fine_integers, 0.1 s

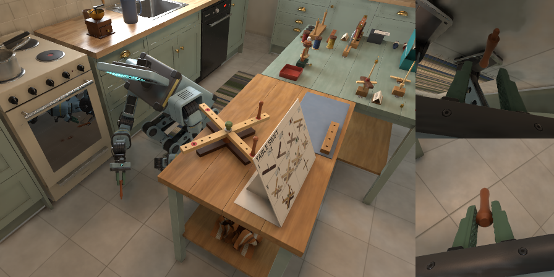R 605 152 367, 45 57 -69, 89 -25 38, 20. L 215 55 160, -50 -40 -77, 63 -77 0, 36. Base. Camera 988 1223 1661, -54 -52 -67, -71 70 3
60456,15155,36722,-20685,-18300,-11744,2041,21451,5524,16029,25992,9311,-9402,3598,0,0,0

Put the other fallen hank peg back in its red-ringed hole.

60457,15159,36734,-20683,-18294,-11752,1874,21463,5544,16053,25945,9330,-9392,3598,2,-2,0
